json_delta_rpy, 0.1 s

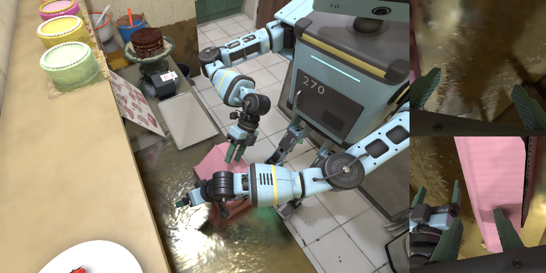R 486 -41 1009, 57 18 -80, -82 3 -57, 44. L 676 -39 918, 37 -43 -82, 91 -4 42, 100. Base. Camera 773 259 1682, -31 -52 -79, -82 57 -6

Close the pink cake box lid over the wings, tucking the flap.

{"right": {"position": {"x": -0.2, "y": -0.1, "z": -0.7}}, "left": {"position": {"x": -3.5, "y": -3.0, "z": -6.9}, "rotation": {"roll": 0.0, "pitch": 0.0, "yaw": -1.5}}}
